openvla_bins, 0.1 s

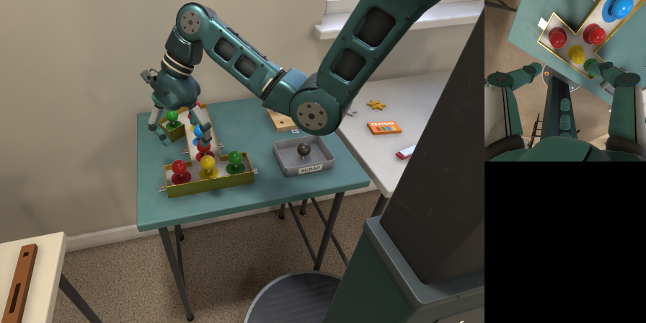R -125 -64 718, 9 70 70, 92 -32 21, 84, tips 0 -50 153, 44 25 153, -44 25 153. Base. Camera 637, -1 -73 -68

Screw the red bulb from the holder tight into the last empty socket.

done
